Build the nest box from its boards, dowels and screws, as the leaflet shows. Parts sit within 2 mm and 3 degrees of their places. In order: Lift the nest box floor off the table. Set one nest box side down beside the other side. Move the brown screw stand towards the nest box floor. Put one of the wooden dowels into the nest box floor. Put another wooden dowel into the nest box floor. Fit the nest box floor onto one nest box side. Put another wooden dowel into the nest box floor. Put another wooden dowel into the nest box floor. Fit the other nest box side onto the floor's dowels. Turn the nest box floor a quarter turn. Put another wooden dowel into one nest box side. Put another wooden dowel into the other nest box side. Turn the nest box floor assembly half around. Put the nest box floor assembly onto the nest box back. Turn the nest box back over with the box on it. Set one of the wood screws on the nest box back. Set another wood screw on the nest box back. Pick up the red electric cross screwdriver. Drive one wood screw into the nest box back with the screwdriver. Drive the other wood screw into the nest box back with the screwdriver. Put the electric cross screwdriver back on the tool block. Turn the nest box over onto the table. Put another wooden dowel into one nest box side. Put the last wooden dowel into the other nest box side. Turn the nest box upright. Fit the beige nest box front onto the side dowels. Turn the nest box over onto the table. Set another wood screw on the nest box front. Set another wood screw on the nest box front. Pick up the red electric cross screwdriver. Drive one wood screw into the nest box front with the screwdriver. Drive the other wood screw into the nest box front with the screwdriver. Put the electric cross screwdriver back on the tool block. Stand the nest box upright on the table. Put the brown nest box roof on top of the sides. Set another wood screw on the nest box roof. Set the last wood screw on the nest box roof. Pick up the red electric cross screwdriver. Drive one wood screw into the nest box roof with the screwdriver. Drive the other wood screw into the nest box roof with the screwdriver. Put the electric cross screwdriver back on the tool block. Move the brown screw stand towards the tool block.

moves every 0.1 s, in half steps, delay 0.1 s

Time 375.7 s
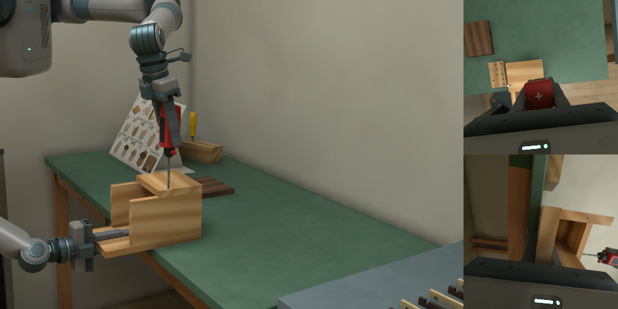C514 R443645604586500552501400499018e317595577 L468579598522597514555500417042e453496671

hold
L501526504
hold
hold
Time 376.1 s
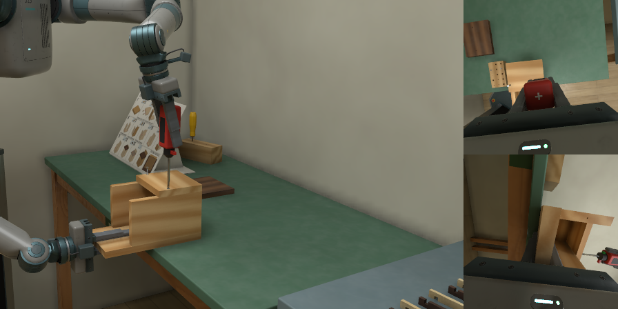C514 R443645604586500552501400499018e317595577 L468579598521597514555500417042e453496671

hold
L501526504
hold
hold
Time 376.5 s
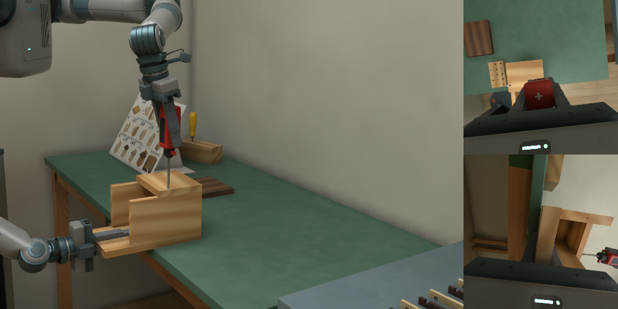C514 R443645604586500551500400499018e317595577 L468579598521597514556500417042e453496671

hold
hold
hold
hold
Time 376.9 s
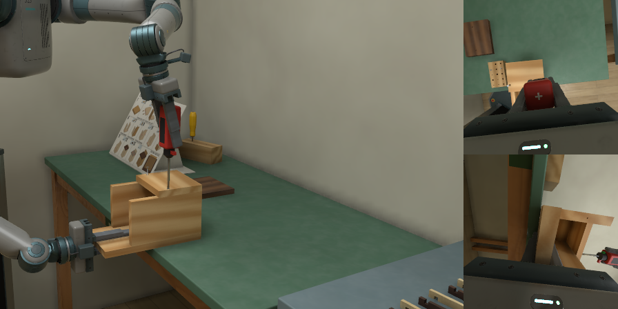C514 R443645604586500551500400499018e317595577 L467579598521597514556500417042e453496671

hold
hold
hold
hold
hold
